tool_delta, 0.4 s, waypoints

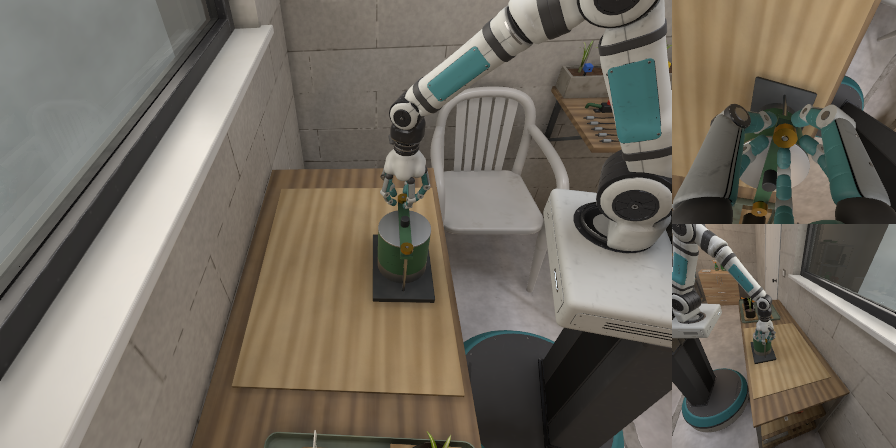R 130 705 800, 0 100 0, 74 0 -67, 40, tips 0 -28 146, 27 -9 146, 17 23 147, -16 23 147, -27 -9 146. Base. Camera 903, -5 70 71, 100 6 0

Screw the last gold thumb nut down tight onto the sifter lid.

R501500500500500500493t500503500i498501501m497497500r502496500l503502500 B500500500
